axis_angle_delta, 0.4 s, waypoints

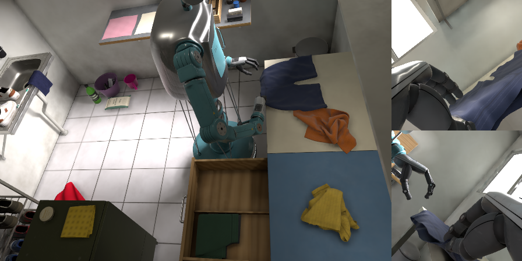R 316 -114 852, 20 69 -70, 20 67 72, 0, tips 12 40 124, 22 47 124, 3 49 125. L 274 124 852, 70 -16 -70, -70 3 -71, 41, tips 15 -19 124, 21 -75 125, 4 -75 125. Base. Camera 355 -1155 2121, -24 56 -79, 97 9 -24

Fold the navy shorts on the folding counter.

right position: 0.0 0.0 0.0; rotation: -0.22 -0.81 0.55 0.1; thumb: 0.8 4.0 -2.4; index: -0.5 -2.6 -1.6; middle: 0.3 -1.4 -0.8
left position: -0.7 -0.2 4.1; rotation: 0.39 0.56 -0.73 8.8; gripper: 4.4; thumb: 0.0 0.1 0.0; index: 0.0 -0.1 0.0; middle: 0.0 -0.1 0.0
base: 0.0 0.0 0.0
